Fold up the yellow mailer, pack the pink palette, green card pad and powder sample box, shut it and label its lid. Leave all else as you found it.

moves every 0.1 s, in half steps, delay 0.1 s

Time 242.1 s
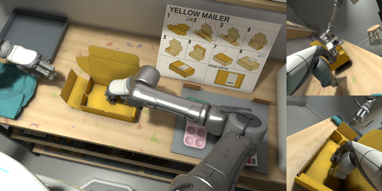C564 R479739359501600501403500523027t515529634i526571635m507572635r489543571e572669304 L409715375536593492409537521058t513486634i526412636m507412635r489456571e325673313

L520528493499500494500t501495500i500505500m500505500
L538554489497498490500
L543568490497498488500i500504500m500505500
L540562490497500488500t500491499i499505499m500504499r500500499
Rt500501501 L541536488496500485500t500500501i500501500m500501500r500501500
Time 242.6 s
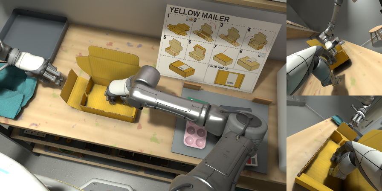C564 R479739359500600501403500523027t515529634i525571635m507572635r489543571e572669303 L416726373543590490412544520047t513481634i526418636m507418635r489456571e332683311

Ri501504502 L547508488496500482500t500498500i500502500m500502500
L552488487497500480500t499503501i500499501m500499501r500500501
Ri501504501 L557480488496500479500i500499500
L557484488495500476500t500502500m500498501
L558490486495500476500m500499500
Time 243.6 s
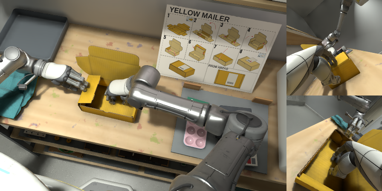C564 R479739359501600501403501524026t515530635i525572636m507572635r489543571e572669303 L443725367561578486424563517046t513481634i526418635m507418635r489457572e344693312

L523498492506498522500
L520496493506500525500
Ri501505501 L519496494508500523500
L512498497504500515500
Rt500501501
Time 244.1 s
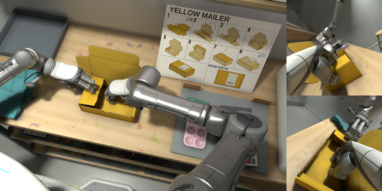C564 R479739359500600501403500524027t515529634i525571635m507572635r489543571e572669303 L448724366546588490414547520047t513481634i526418635m507418635r489457572e344689317

hold
hold
L503504500503500512500t500498500i500501500m500501500
L506510499506500525500t501496500i500505500m500504500
L508510499508500529500t501489498m500505499r500500498
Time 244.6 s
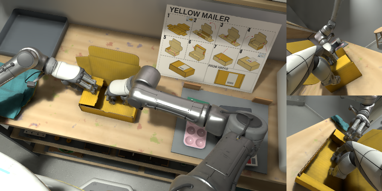C564 R479739359501600501403500524026t515530634i526572635m507572635r489543571e572669303 L448725366542590491412543520046t514480634i526418635m507418635r489457572e344688318

L510510497507500530500t502479495i499510498m499510497r500500497
L508510496507500530500t500488498i499504499m500505499r500500497
L508510496507500530500t499497500i500502500r500500497
L511510496507500528500t499497500r500500497
L511512496505500526500t499494499i500502500m500502500r500500497
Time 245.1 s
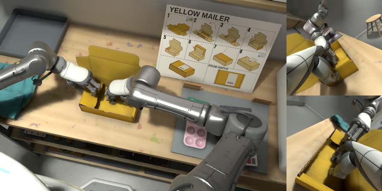C564 R479739359501600501403501524026t515530634i526572635m507572635r489543571e572669303 L449728366516599497404516522028t515470633i525426634m507425634r489457568e346684325

L507510498504500518500t499494499r500500497
L504506498t499496500i500501500m500500501r500499497
Lt499498500i500498500m500498501
Lt499499500i500497501m500498501r500499499
Rt500499500i501504501 Lt499499500r500500501
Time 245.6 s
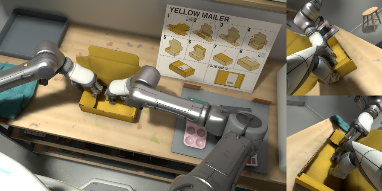C564 R479739359501600501403500524026t515530634i526572635m507572635r489543571e572669303 L449729366503600500402503522030t515472634i525427635m507426634r489456563e350683329

Lt499491498i500503500m500503500r500500502
L497504498t500482495i499508498m500507498r500500501
L496504499499502502500t501481495i499508498m500508498
Rt500500501 L496502499t500480495i500507499m499508498r500499499
L497500498t500482495i500506499m499506499r500499498
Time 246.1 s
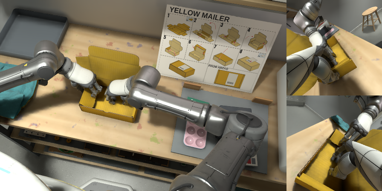C564 R479739359500600501403500524027t515529634i526571635m507572635r489543571e572669303 L448730366502600500403502522021t516467633i524431634m507430633r489455564e349682329

L498500496500500500500t500481494i500506498m500506498
L500500497t500481494i499507498m500507498r500500498
L500500497500500500500t499481493i499507498m500507498
L497500498500500503500t499480493i499508498m500508498r500499499
Lt499479492i499509498m500510497r500499499
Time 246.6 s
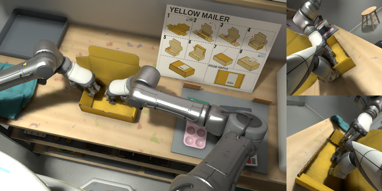C564 R479739359501600501403501524026t515530634i526572635m507572635r489543571e572669303 L447730366502600500403502522013t517462632i525433634m507433634r489455562e349682329

Lt499479492i499511497m499511496
L500502497t499478492m499512496
Lt499478491i499511496m499512495r500500499
L500502497500500503500t499477491
Rt500498500i501503501 Lt498477491
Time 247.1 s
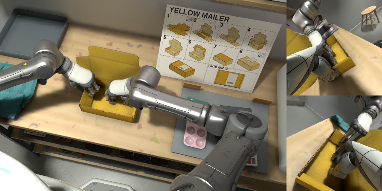C564 R479739359501600501403500524026t515530634i526572635m507572635r489543571e572669303 L447730366501600500403501522012t517462633i526434634m507433635r489454560e349682329

Lt498477491
Rt500498501 L500502497t498477491
Lt498477491
Lt498477491m500512495
Lt499468485i497516494m499517492
L500504497498500499500t500467484
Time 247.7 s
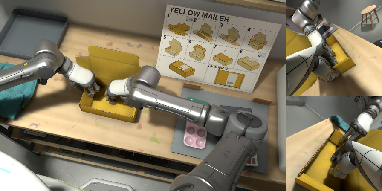C564 R479739359501600501403500524026t515530634i526572635m507572635r489543571e572669303 L447730366500600501402500522011t517461633i526435634m507433635r489454560e349682329

L498506496498498499500t500466484i497517494m499518492
L497506498500498497500t500465483m499518491
L500508497500498497500t499466483
L500510497t499466483i497518493
L498510499498498499500t499466483m500519491
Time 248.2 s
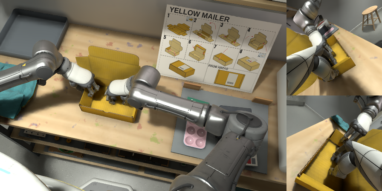C564 R479739359501600501403501524026t515530634i526572635m507572635r489543571e572669303 L447730366502600501402502521010t517461633i525435635m505434634r489454560e348682328

L498512499498498499500t499466483i498517493
L498512499498498499500t498466483
L497514498498496499500t498466483
Rt500498500 L497516498498496499500t498467483
L497516498498498499500t497467483
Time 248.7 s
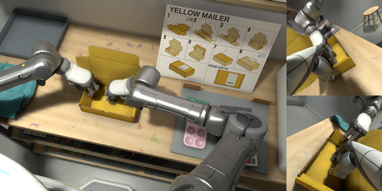C564 R479739359501600501403500524026t515530634i526572635m507572635r489543571e572669303 L447730366504600500402504520009t517460632i526435635m505434635r489454560e348683327

L497516498498498499500t497467484m500519490
Lt504466483m500518491
Lt504467483
L500516497t504467483m501518491
Lt504467483
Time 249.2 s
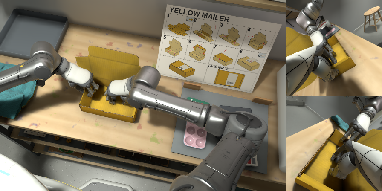C564 R479739359500600501403500524026t515529634i526571635m507572635r489543571e572669303 L447730366505600500402505520009t517459632i526435635m505434635r489454560e347683327

L500518497498498499500t503474488i497514494m501514493
L498522496498496496500t502479492i497511496m500512495
L498526496498494493500t501483494i498509497m500510496
Rt500499501 L498530496498494493500t501486496i498508498m499509497
L500530497498494493500t501487496i499506498m499507498
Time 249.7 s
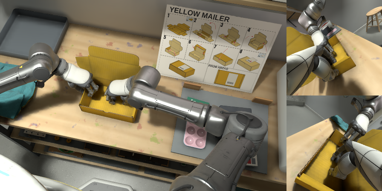C564 R479739359500600501403500524026t515529634i526571635m507572635r489543571e572669303 L447731366509600500402509517008t517460632i525436634m507435634r489454560e346684325

Ri500504501 L500528497498494493500t501488497i499504499m500505499
L500522497498496493500t501489497
Lt500489497i500503499m500505499
Lt500490497
L500514497499500502500t501490497m499505498
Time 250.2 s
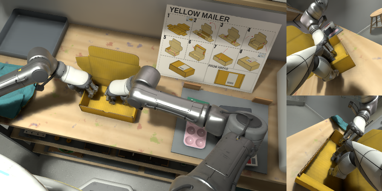C564 R479739359501600501403500524026t515530634i525572635m507572635r489543571e572669303 L447734366514599499402514514010t517461633i525436634m507435634r489454560e345686322

Lt501491497i499503499
Lt502481493i499507498m499509496r500500501
L500512497t503472488i498512496m499513494
Lt503472487m499514494
Lt503472487i498512495
L500510497t503472487
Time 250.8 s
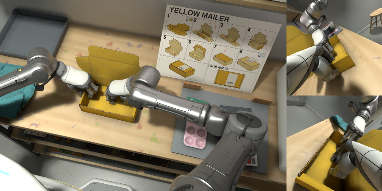C564 R479739359501600501403500523026t515530634i525572635m507572635r489543571e572669303 L447734366514599499402513514007t517460633i525437634m506436634r489453560e345686322

Lt503473487
Lt503473488
Lt503473488
Lt503473488
Ri501504501 Lt503473488
Lt503473488
Lt503467484i498515494m500516492
Lt504466483m500517492
Rt500498501 L501508498t504466483
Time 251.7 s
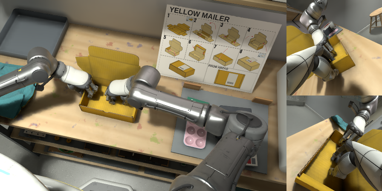C564 R479739359501600501403500524026t515530634i526572635m507572635r489543571e572669303 L447734366513599499402513514007t517460633i525438634m506436634r489453561e345686322

Lt504466483r500500499
L500510497t504466482
L500514497t504466482
L500518497t504466482
L500522497497498500500t504466483r500501500
L500526497t504466482
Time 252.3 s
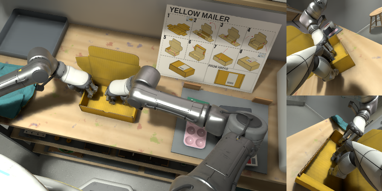C564 R479739359501600501403501524026t515530634i526572635m507572635r489543571e572669303 L447734366513599500402513514006t517459632i526438634m507437634r489452560e345686322

L500530497496496499500t504466482
Ri501503502 L500534497t504466482
Rt499497501 L500536497t504466482i497513494
L500538497t504466482
L501538498493496500500t504466483
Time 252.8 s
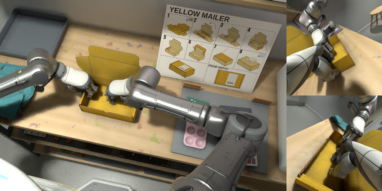C564 R479739359500600501403500524026t515529635i525570636m507572635r489543571e571669304 L447734366513599502402513514003t517459632i525441633m507439633r489452561e345686322

Rt500498500i501505500 Lt504466483
Lt504466483
Ri501505500 Lt504466483
L500532497t503473488i498508497m499510495r500501499
L500522497491498498500t501481493i499504499m499506497
L501512498493500500500t501486495i499502499m500503498
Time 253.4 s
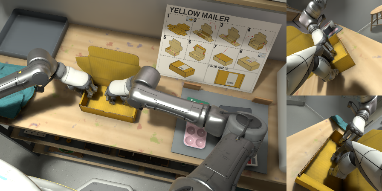C564 R479739359501600501403500524026t515530634i526572635m507572635r489543571e571669304 L447734366513599502402513514004t517459632i525440633m506439633r489452561e345686322

Ri501504501 L501502498493500500500t500490497i500500499m500502499
L501498498t500493498i500499500m500501499
L501496498t500494499m500501499
L501496498t500495499i500500501m500501499
L501494498t500496499
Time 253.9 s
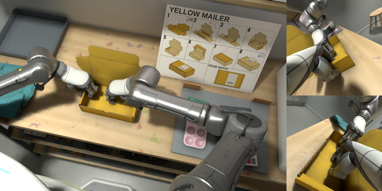C564 R479739359501600500403501524026t515530634i526572635m507572635r489543571e572669303 L446734366513599499402513514008t517461633i525437634m507436634r489453560e345686322

Lt500497499m500502499r500500501
Lt500496499i500502499m500503499
L501498498r500501501
Lr500501501
Li500501500r500501501
Ri501504502 Lm500502500r500500501
Lr500500501
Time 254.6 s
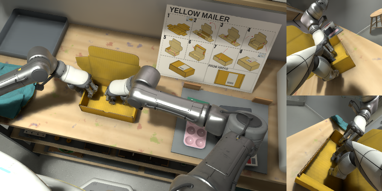C564 R479739359501600501403500524026t515530634i526572635m507572635r489543571e572669303 L447733366513599498402514513010t517462634i525437635m507435635r489454562e345686322

L501498498
Lm499503499
Rt500499501 Lt502495499r500501501
Ri501506501 Lt502495499m500503499
hold
Lt502493498i499502499m500504498
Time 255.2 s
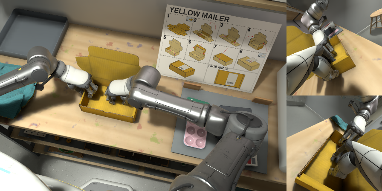C564 R479739359500600501403500524026t515530634i526571636m507572635r489543571e572669303 L447733366513599498402514513010t516462634i525437635m507436635r489455563e345686322

L501502498t503487496i499505498m500506497
L501504498t503483495i499506498m499508497r500499499
L501506498501500498500t503484494r500499498
L501508498500500497500
Rt500498500 L501510498r500499498
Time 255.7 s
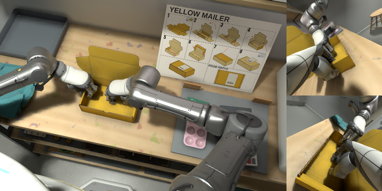C564 R479739359501600501403500524026t515530635i526571636m507572635r489543571e572669303 L446734366514599499402514513006t517460633i525439634m506437635r489454562e345686322

L501512498
Ri501506500 L502512497
L502514497498500499500
hold
hold
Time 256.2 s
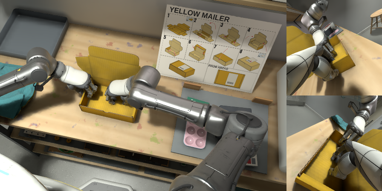C564 R479739359501600501403501524027t515530634i526573635m507572635r489543571e572669303 L446734366516599499402516514005t517460633i525439634m506438634r489453560e345686322

L501512498500498497500
Ri500504502 L501512498498494493500t503484495i499505498m500507497
Rm500499501 L500510497498492493500
Rt500499501 L500510497498492493500
L501512498498494493500
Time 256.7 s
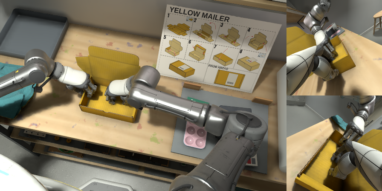C564 R479739359500600501403500523027t515529634i526572635m507572635r489543571e572669304 L446734366519598499402519510005t517460633i525439634m507437635r489453561e344687320

L501516498
L501518498
Rm500500499 L501522498
L501526498t501484495m500507497
L501530498t501484495
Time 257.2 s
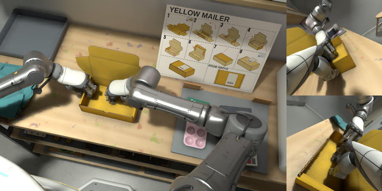C564 R479739359500600501403500523026t515530634i525572636m507572635r489543571e572669303 L446734366522598500403522509005t517460633i525440634m507438635r489453561e343688318

Ri501504501 L501534498t501484495
L501536498t501484495m499506497
L501536498t501484495
Lt501484494
Lt501484494
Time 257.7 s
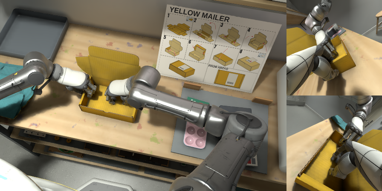C564 R479739359500600501403500524026t515530634i526572636m507572635r489543571e571669304 L447735366522597501403522510005t517461633i525440633m507438634r489452561e343688318

Lt501484494
Rt500500501 Lt501488496i500503499m500504498
L501526498494502505500t500496499i500501500m500501499
L501520498493506510500t500500501i500499500m500499500r500500501
Rm500500501 L501514498493510512500t500501500r500500501
Rt500499500 L500508497495510514500i500499500m500499500r500500501
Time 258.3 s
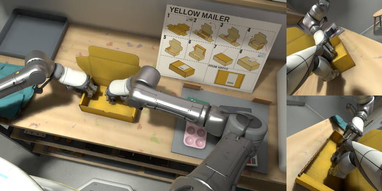C564 R479739359501600501403501524026t515530635i526572636m507572635r489543571e572669304 L447735366518598500403518514008t516463634i525439634m507437634r489453560e344687321

Ri500503501 L500502497498510513500t500500499i500499500m500499500
L500496497498510513500t500503500i500497500m500497500
L501494498497508510500t499507500i500492500m500492500r500501502
L500494500500504507500t499507501i500490501m500492501r500501506
L501492498501504508500t499506501m500494501r500501506
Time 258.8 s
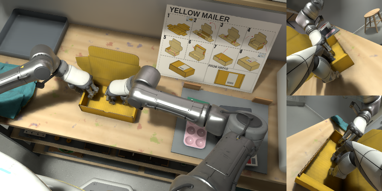C564 R479739359500600501403500524026t515530634i526572636m507572636r489543571e572669303 L446734366509600499403509521022t515469633i525431634m507430634r489454563e347684326

L501486498502504511500r500501505
L503484500503506512500r500502504
L503482500502506511500i501499501m500499500r501502504
L503464500
R502520494 L500444500500498503500
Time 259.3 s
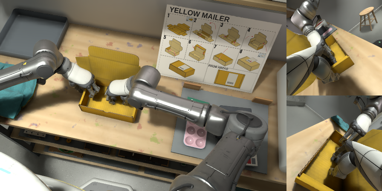C564 R479739359500600501403500524026t515530634i526572636m507572636r489543571e572669303 L446729366500600500403500525029t515472634i526427636m507427635r490456571e348680330

R502506494 L494438498
R502486494500498500500i500503500 L486438495500496500500
R503460492t500499500 L468440489500494500500
R505434494i500499500 L447440480500492500500
R507418490i500498500 L433444472498492499500
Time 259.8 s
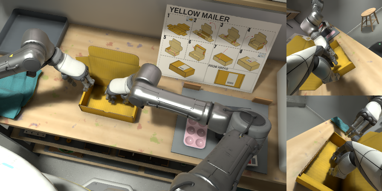C564 R480732358500600501403500523028t515529634i526574636m507572636r489543571e574665304 L440713365500600501402499520029t515472634i526427636m507427635r490456571e340672330

R508408489i500497500 L428446473498492499500
R520414483t500501500 L426448475500492500500
R538426476498504499500 L432452477499492502500
R560444463497508500500 L459472484
R579458452499512502500 L485490494
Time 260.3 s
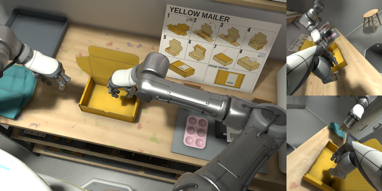C564 R488711353500600501403500525026t515530634i526571636m507572636r489543571e584653299 L423701359500600501401500514029t515472634i526427636m507427635r490456571e324661321

R589468444499514502500
R590470443498514499500
R590472443498514499500
R585472446498514499500
R555484464
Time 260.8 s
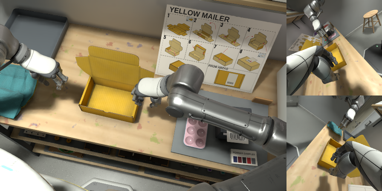C564 R511703340500600501407500538026t515530634i526571636m507572636r489543571e600639275 L423701359500600500401500514029t515472634i526427636m507427635r490456571e324661321

hold
hold
R499500502
hold
hold
